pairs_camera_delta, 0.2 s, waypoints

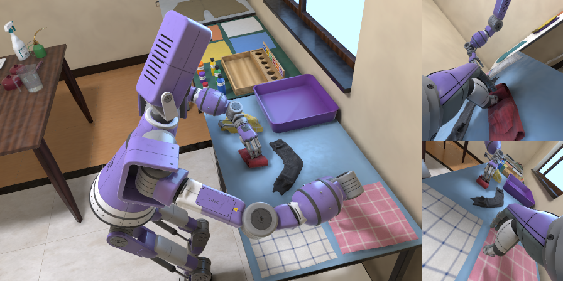R 389 213 1234, 13 74 66, -20 -63 75, 48, tips 15 15 124, 21 78 126, 4 79 125, -12 79 122. L 179 64 1535, 33 92 19, -23 -12 97, 5, tips 15 -39 123, 21 -59 125, 4 -59 125, -12 -55 122. Base. Camera 1876, -13 -74 -66

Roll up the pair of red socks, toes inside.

R: position x=+0 y=+0 z=+0 grip=+1 thumb thumb_x=+0 thumb_y=+0 thumb_z=+0 index index_x=+0 index_y=+0 index_z=+0 middle middle_x=+0 middle_y=+0 middle_z=+0 ring ring_x=+0 ring_y=+0 ring_z=+0 | L: position x=-1 y=-1 z=+0 rotation rx=+3.9 ry=-1.6 rz=+1.0 grip=+10 thumb thumb_x=+0 thumb_y=+7 thumb_z=+1 index index_x=+0 index_y=-3 index_z=+0 middle middle_x=+0 middle_y=-3 middle_z=+0 ring ring_x=+0 ring_y=-7 ring_z=+0 | base forward=+0 left=+0 turn_left=+0.0
